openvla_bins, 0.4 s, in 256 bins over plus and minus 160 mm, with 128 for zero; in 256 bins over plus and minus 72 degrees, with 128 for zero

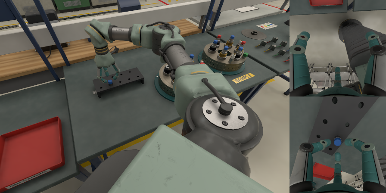R -190 -101 733, 0 67 75, 47 66 -59, 42, tips 0 -29 146, 25 14 146, -25 14 146. L -340 130 175, 0 66 75, 60 -60 53, 142, tips 0 82 147, 71 -41 147, -71 -41 147. Base. Head -53 49. Camera 583, 0 -66 -75

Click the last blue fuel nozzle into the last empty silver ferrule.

128 137 139 128 128 128 60 128 132 128 125 127 128 131 127 128 128 128 128 128 128 128 255 128 128 128 128 128 128 128 128 128 128 128 128 128 128
